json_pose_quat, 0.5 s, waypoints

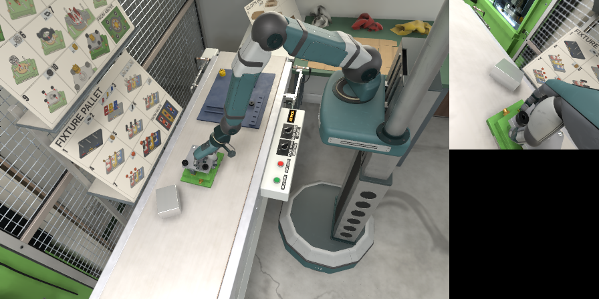R 546 276 99, 2 8 -100, 92 39 5, 24, tips 15 20 124, 15 74 126, 6 44 74. Base. Camera 159 843 1077, 28 -54 -79, -94 -31 -12
{"arm": {"position": [0.546, 0.276, 0.099], "rotation": [0.014, -0.551, -0.834, -0.038], "gripper": 0.024, "thumb": [0.015, 0.020, 0.124], "index": [0.015, 0.074, 0.126], "middle": [0.006, 0.044, 0.074]}, "base": [0.000, 0.000, 0.000]}

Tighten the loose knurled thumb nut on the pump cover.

{"arm": {"position": [0.538, 0.256, 0.099], "rotation": [-0.013, -0.523, -0.852, -0.022]}}
